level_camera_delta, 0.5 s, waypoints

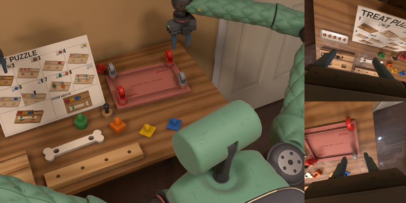R 107 1029 1336, 0 100 1, 92 0 39, 51. L -579 923 1040, 0 100 0, 90 0 43, 110. Camera 1231, -1 71 70, 100 1 0

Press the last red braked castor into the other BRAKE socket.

R502500495499500500500 L500500500500500500500
